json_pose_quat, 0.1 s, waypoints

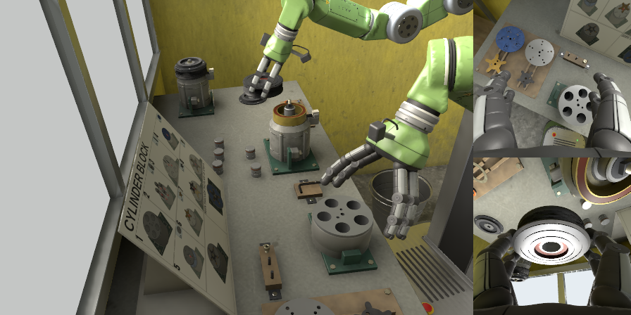R 565 -271 194, 33 -23 -91, 57 82 0, 105, tips 19 -62 148, 18 59 147, -18 60 147, -18 -62 147. L 592 288 200, 54 9 -84, 21 -98 3, 126, tips 18 74 147, 18 -74 147, -18 -74 147, -18 74 147. Base. Camera 899 690 637, -19 -80 -57, -96 29 -8
{"right": {"position": [0.565, -0.271, 0.194], "rotation": [0.199, 0.289, 0.934, -0.063], "gripper": 0.105, "thumb": [0.019, -0.062, 0.148], "index": [0.018, 0.059, 0.147], "middle": [-0.018, 0.060, 0.147], "ring": [-0.018, -0.062, 0.147]}, "left": {"position": [0.592, 0.288, 0.200], "rotation": [0.018, -0.953, -0.107, -0.284], "gripper": 0.126, "thumb": [0.018, 0.074, 0.147], "index": [0.018, -0.074, 0.147], "middle": [-0.018, -0.074, 0.147], "ring": [-0.018, 0.074, 0.147]}, "base": [0.000, 0.000, 0.000]}

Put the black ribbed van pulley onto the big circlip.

{"right": {"position": [0.570, -0.245, 0.219], "rotation": [0.192, 0.265, 0.943, -0.055], "gripper": 0.090, "thumb": [0.019, -0.034, 0.149], "index": [0.018, 0.015, 0.144], "middle": [-0.018, 0.016, 0.145], "ring": [-0.018, -0.015, 0.145]}, "left": {"position": [0.592, 0.288, 0.199], "rotation": [0.021, -0.953, -0.106, -0.282]}}
